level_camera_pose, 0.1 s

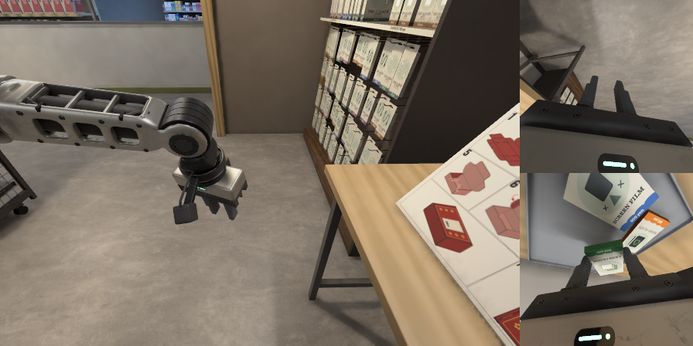R 727 318 78, 31 88 35, -75 0 66, 57. L -73 326 318, 10 97 24, -92 0 39, 30. Base. Camera 390, 0 59 81, 100 0 0
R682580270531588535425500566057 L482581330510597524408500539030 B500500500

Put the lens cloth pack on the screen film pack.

R676580265519589542410499543052
